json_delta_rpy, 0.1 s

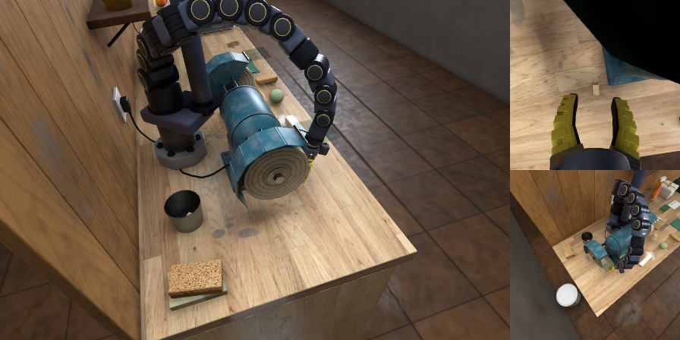R -25 399 60, 18 -25 -95, -88 -47 -4, 48. Camera 526 600 630, -61 -38 -70, -47 88 -7

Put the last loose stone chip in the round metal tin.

{"arm": {"position": {"x": 0.5, "y": -1.1, "z": -0.3}, "grip": 0.53}}
